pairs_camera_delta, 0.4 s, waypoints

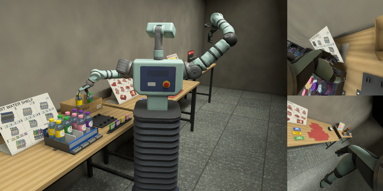R 533 -432 1872, 0 95 30, 7 -30 95, 81, tips 13 -10 103, 18 89 104, 3 90 105. L -459 22 1775, -2 96 28, 91 -10 40, 44, tips 13 -11 105, 18 -68 105, 4 -67 106. Base. Camera 759, 0 -95 -30

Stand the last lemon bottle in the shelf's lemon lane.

R: position x=-1 y=+0 z=+0 rotation rx=-0.2 ry=+0.1 rz=+0.0 thumb thumb_x=+0 thumb_y=+0 thumb_z=+0 | L: position x=-20 y=-18 z=+57 rotation rx=+0.4 ry=+29.7 rz=+9.4 thumb thumb_x=+0 thumb_y=+0 thumb_z=+0 index index_x=+0 index_y=+0 index_z=+0 middle middle_x=+0 middle_y=-1 middle_z=+0 | base forward=+0 left=+0 turn_left=+0.0
